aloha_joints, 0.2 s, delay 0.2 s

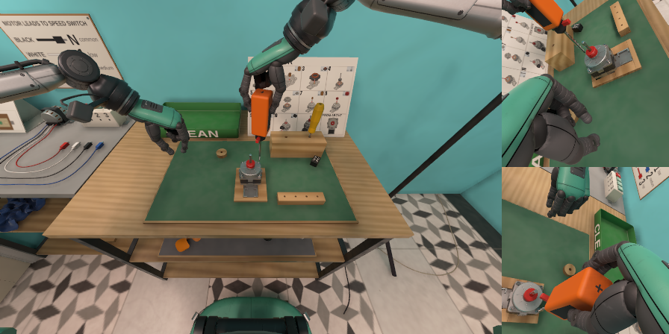R joints 120 37 -96 90 118 -62 -19, 524 -25 256, -1 -1 -100, 34 94 -1, 35, tips 15 21 124, 23 72 125, 6 72 125, -10 43 56, -22 42 51. L joints 116 66 -106 104 122 -60 -46, 487 200 154, 0 0 -100, -26 97 0, 7, tips 15 -31 125, 16 -62 126, 7 -44 74, -10 -40 66, -22 -39 60. Torso joints 224. Base. Head 0 39. Camera 149 0 453, 67 0 -74, 0 -100 0
[2.016, 1.155, -1.846, 1.814, 2.130, -1.049, -0.794, 0.07, 0.015, -0.031, 0.125, 0.016, -0.062, 0.126, 0.007, -0.044, 0.074, -0.010, -0.040, 0.066, -0.022, -0.039, 0.060, 2.086, 0.638, -1.680, 1.574, 2.064, -1.077, -0.325, 0.37, 0.015, 0.021, 0.124, 0.023, 0.072, 0.125, 0.006, 0.072, 0.125, -0.010, 0.043, 0.056, -0.022, 0.042, 0.051, 0.224, 0.000, 0.000, 0.000, 0.002, 0.682]

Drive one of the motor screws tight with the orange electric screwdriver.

[2.016, 1.156, -1.846, 1.814, 2.129, -1.049, -0.794, 0.07, 0.015, -0.031, 0.124, 0.016, -0.062, 0.126, 0.007, -0.044, 0.074, -0.010, -0.040, 0.066, -0.021, -0.039, 0.060, 2.078, 0.643, -1.684, 1.591, 2.053, -1.064, -0.316, 0.21, 0.020, 0.066, 0.104, 0.021, 0.046, 0.117, 0.005, 0.049, 0.115, -0.010, 0.043, 0.056, -0.021, 0.041, 0.052, 0.224, 0.000, 0.000, 0.000, 0.001, 0.682]
